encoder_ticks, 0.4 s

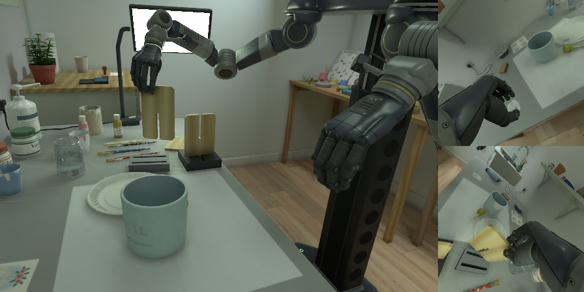R joints 45 67 -50 70 85 -85 -56, 585 -237 1011, 14 8 -99, 38 92 13, 1, tips 18 38 124, 25 55 126, 4 53 125, -13 50 121, -28 52 109. L joints 88 39 -53 124 50 -101 0, 376 362 981, 0 0 -100, -100 0 0, 29, tips 15 -25 124, 21 -69 125, 4 -69 125, -12 -70 122, -28 -72 109. Torso joints 576. Base. Camera 719 692 1196, -35 -86 -37, -93 36 5
2559,2809,1479,2839,3020,1077,1414,1,18,38,124,25,55,126,4,53,125,-13,50,121,-28,52,109,3051,2494,1441,3459,2618,896,2044,29,15,-25,124,21,-69,125,4,-69,125,-12,-70,122,-28,-72,109,576,0,0,2048

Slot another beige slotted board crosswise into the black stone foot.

2660,2839,1477,3090,2938,1052,1810,0,18,70,108,20,37,116,4,45,121,-11,45,120,-28,52,109,3050,2493,1440,3459,2617,897,2043,30,15,-25,124,21,-70,125,4,-69,125,-12,-70,122,-28,-72,109,577,0,0,2048
